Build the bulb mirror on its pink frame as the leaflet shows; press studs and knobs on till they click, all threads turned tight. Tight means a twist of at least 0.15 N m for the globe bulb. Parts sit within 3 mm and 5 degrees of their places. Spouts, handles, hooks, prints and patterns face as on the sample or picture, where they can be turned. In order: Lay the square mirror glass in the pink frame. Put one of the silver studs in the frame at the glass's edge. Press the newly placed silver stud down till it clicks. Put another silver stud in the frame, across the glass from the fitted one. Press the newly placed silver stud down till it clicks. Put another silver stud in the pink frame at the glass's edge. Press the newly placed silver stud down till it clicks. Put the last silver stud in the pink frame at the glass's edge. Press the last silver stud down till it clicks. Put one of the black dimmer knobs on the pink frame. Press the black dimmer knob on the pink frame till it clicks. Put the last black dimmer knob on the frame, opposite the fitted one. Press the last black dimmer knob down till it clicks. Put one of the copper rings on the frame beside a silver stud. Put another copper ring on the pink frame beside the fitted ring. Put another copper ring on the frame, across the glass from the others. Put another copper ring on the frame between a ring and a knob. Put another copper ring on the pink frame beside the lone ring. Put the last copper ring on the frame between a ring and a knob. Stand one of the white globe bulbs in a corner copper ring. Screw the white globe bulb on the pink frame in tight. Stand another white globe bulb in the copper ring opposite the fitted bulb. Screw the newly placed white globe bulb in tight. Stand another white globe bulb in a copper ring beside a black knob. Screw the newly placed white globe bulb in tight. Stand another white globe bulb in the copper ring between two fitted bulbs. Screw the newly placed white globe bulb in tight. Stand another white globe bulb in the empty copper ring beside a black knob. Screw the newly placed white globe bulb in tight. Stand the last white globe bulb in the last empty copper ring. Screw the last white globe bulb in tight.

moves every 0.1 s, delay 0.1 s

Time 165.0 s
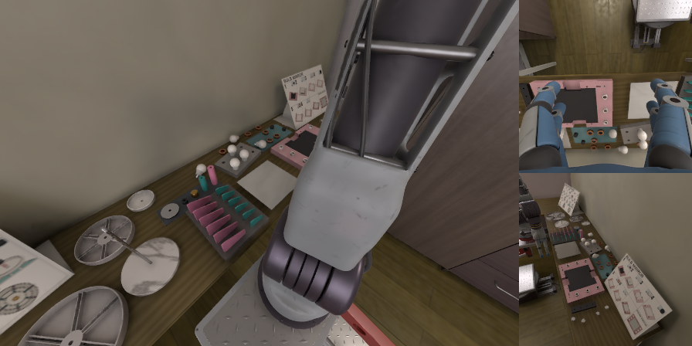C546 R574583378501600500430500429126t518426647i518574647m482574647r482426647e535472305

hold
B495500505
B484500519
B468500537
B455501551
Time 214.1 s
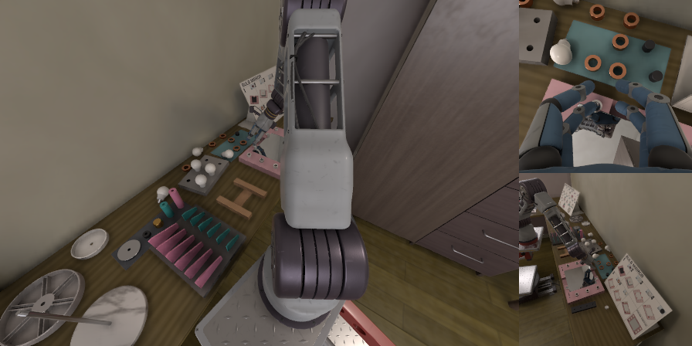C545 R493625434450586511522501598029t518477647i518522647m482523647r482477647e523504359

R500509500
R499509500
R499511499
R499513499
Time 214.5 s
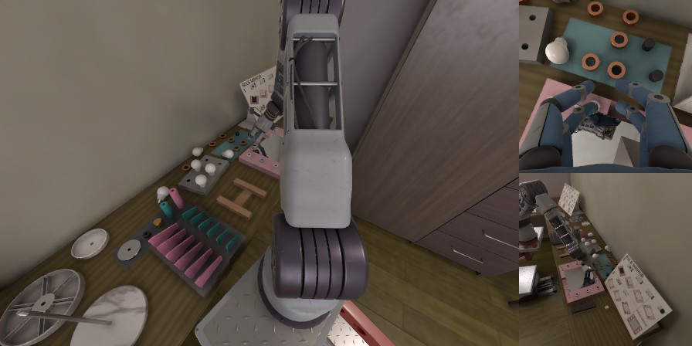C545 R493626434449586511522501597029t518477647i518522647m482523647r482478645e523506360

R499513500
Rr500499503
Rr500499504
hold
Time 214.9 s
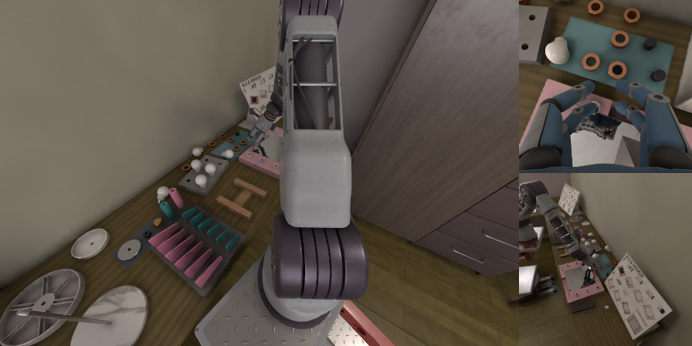C545 R492627434450586510523502597029t518477647i518522647m482523647r482478644e523506361

R500509500t500499500i500502500m500501500r500497505
R501499501502500500500r500496505
R505489506502502500500t500499500r500496505
R517488522502509501500t500499500r500496503
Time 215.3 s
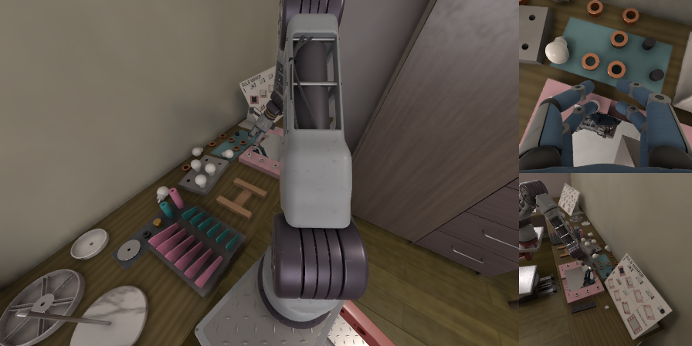C545 R494625435450586511524501597031t518476647i518524647m482524647r482475649e523505359

R529492540503516501500r500500499
R536499549503520502500r500502498
R538500551503521503500r500502497
R538502551503521503500
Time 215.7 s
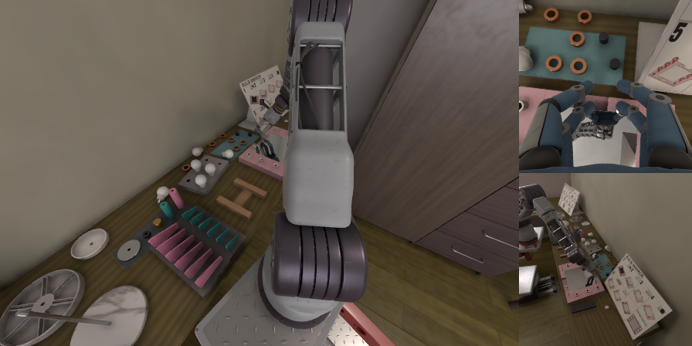C545 R510623458454584530552499585032t518476647i518524647m482524647r482476647e530511364

R537502551504520503500
R538503551504520504500
R539503551505520505500
R539503550506519505500
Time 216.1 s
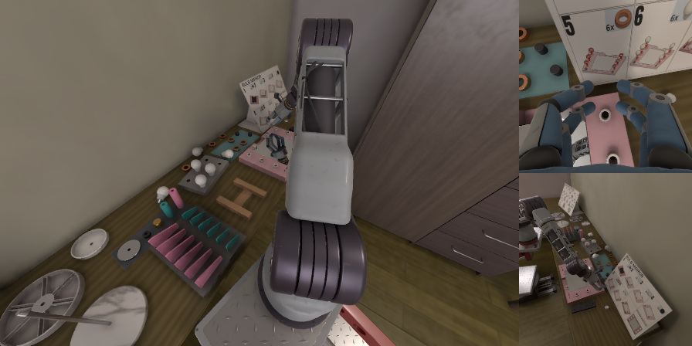C545 R525624478459579545573499569032t518476647i518524647m482524647r482476646e537523370

R538502549506518505500
R535502546506517505500
R529504539507515505500
R519509525505509503500
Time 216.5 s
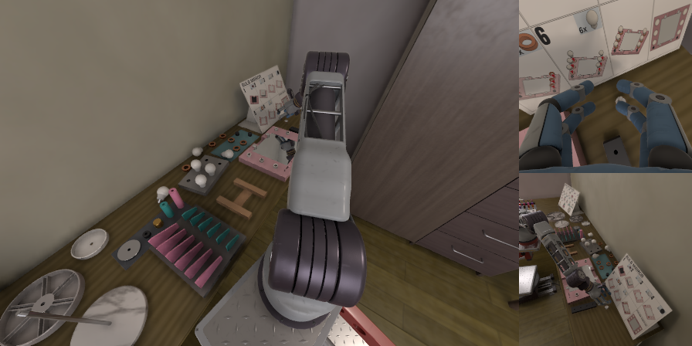C545 R540625497466572561587500549032t518476647i518524647m482524647r482476646e543539376

R508512512503504501500
R502509504
hold
hold
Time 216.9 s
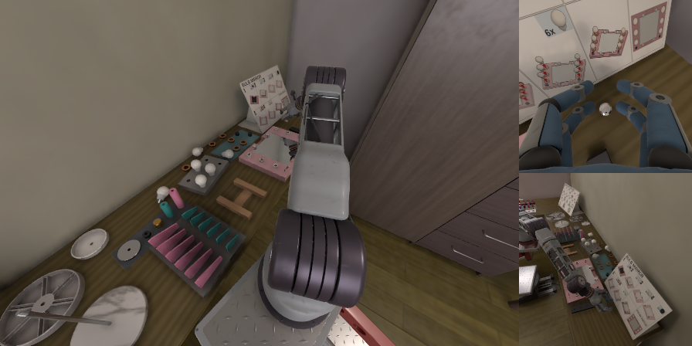C545 R542629500468570564589500545032t518476647i518524647m482524647r482476646e544544377

hold
hold
R499505500
R499510500499500500500
R500513500
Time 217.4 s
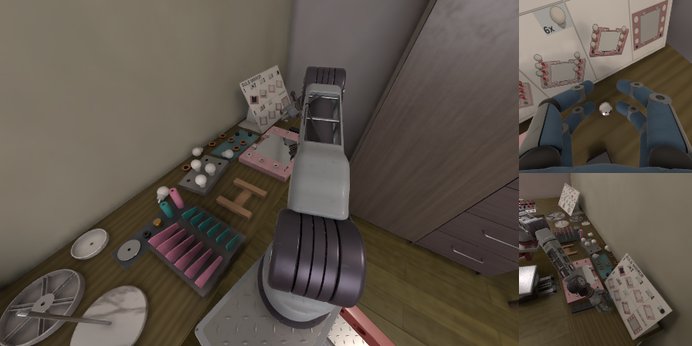C545 R542631500468571563589500545032t518476647i518524647m482524647r482476646e544545377

R500512500
R500508500
hold
hold
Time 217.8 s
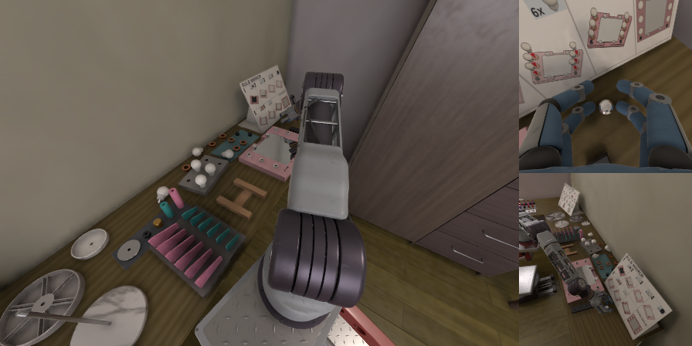C545 R542634500468571563589500545032t518476647i518524647m482524647r482476646e544548378

hold
Rt500502500i500498500m500498500r500501500
Rt500505500i500495500m500495500r500504500
Ri500495500
Rt500505500i500495500m500495500r500504500
Ri500496500r500504500
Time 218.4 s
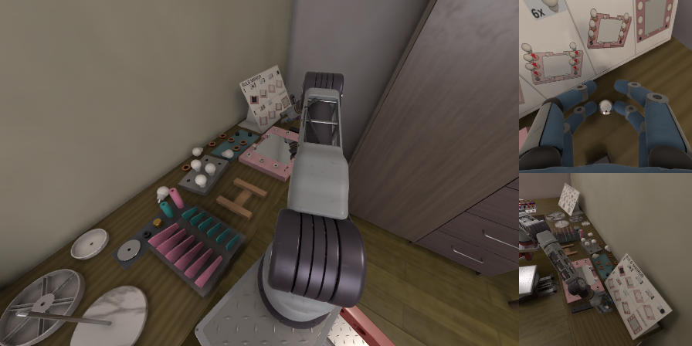C545 R542634500468571563589500545023t518481647i518520647m482519647r482479646e544548378

Rt500507498i500490497m500490497r500509497
Rt500501500i500498500m500499500r500501500
R501501499501500500500r500502500
Rr500502501
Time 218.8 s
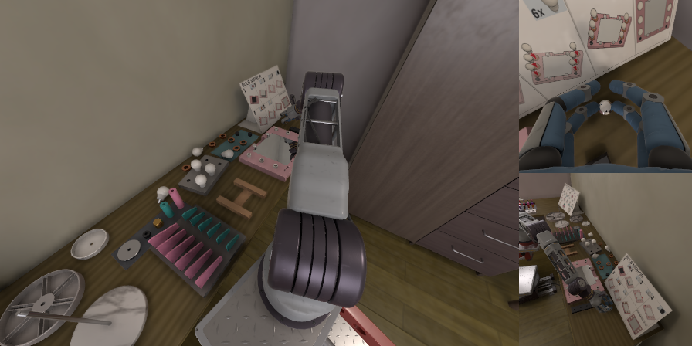C545 R542634500468570563589500545015t518484646i518515646m482518647r482481646e544547378

Rm500499500
Ri500501500r500503500
hold
Rm500498499r500503499
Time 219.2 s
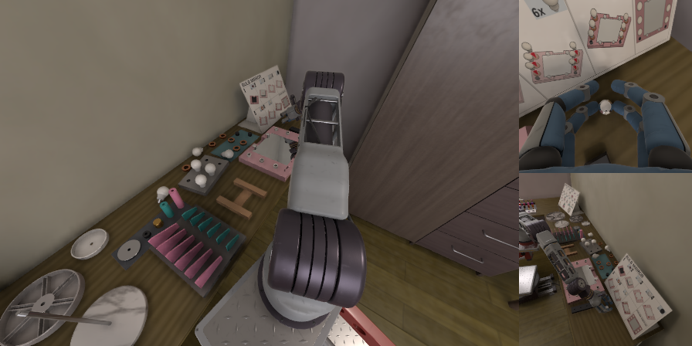C545 R542634500468570564589499545017t518483646i518517647m482519647r482482647e544547378

Rm500497499
Rr500503499
Rr500503499
Rm500497499
R500501501m500496499r500504499
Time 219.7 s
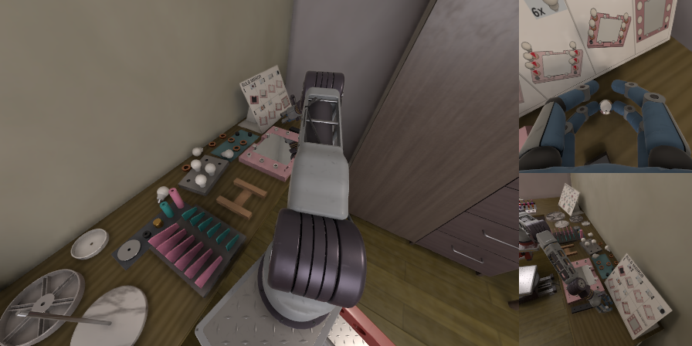C545 R542634500468570564589499545017t518483646i518517647m482518647r482482647e544547378

hold
hold
Rm500496499
hold
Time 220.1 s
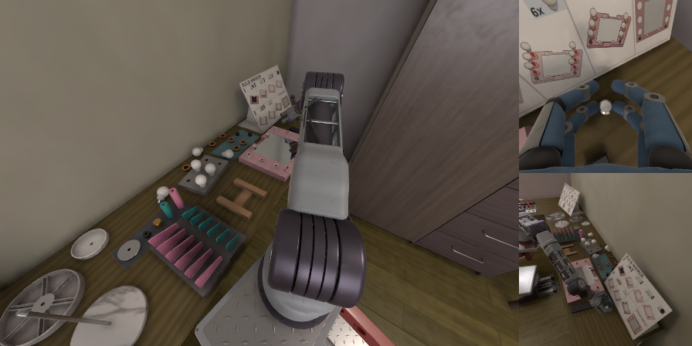C545 R542634500468570564589499545017t518483646i518517647m482518647r482482647e544548378

R499495499m500495499
R499484498
R499475486499495499500
R498473466496488496500
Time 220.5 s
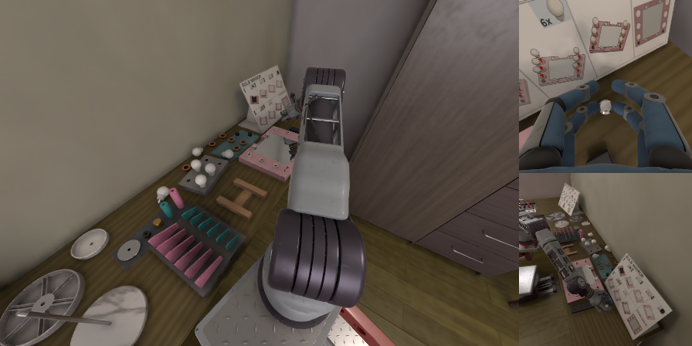C545 R542629498467571562588499548017t518483646i518517647m482518647r482482647e544541376

R497476448495482495500r500505498
R496482438495478495500m500495498
R496489434495476496500
R495495433495475497500
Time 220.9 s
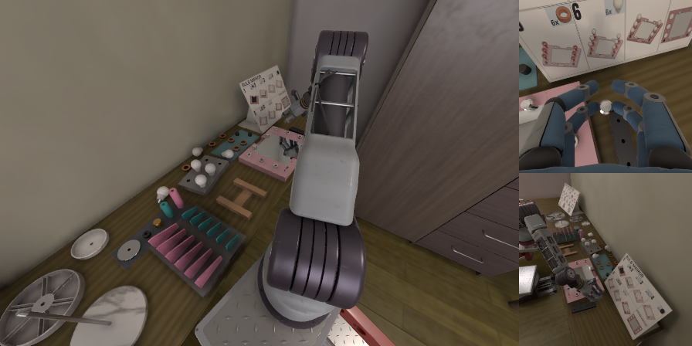C545 R540621472456577546569497572017t518483646i518517647m482518647r482482647e546521367

R496499433495475498500
R496501432496474499500m500494498r500505499
R497501432497474501500
R497501432498475503500r500506499
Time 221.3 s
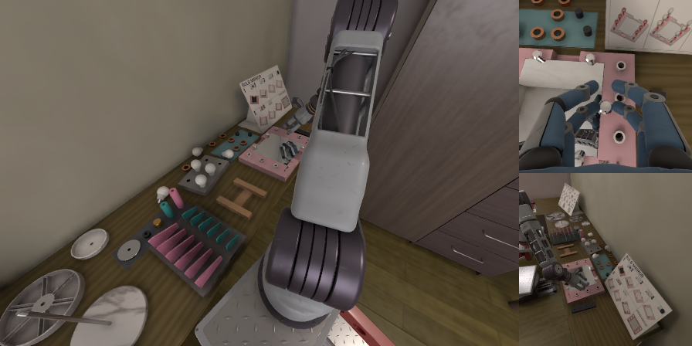C545 R538620442444579523538500592017t518483646i518517647m482518647r482482647e549510359

R498501432499475505500
R498502433500475506500r500506498
R498503435500476507500
R498503440500478507500
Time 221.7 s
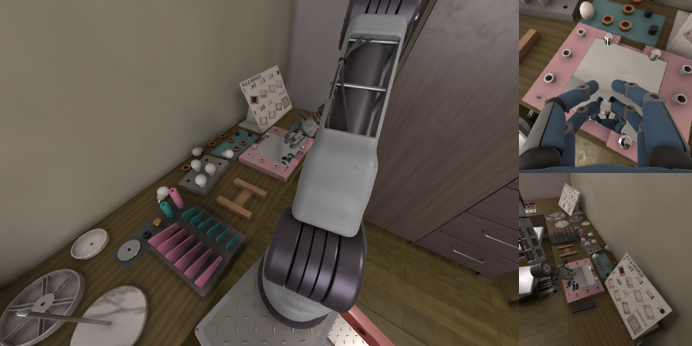C545 R536621413433574501504502600017t518483646i518517647m482518647r482482647e553504353

R500507454500484506500r500506498
R500512475500491504500
R500513490500496502500m500494498
R500507497
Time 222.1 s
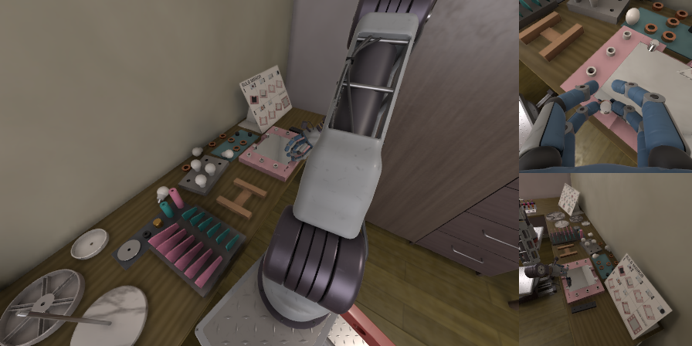C545 R536625399429570491488500599017t518483646i518517647m482518647r482482647e556505352

hold
Rm500493498r500507497
hold
hold
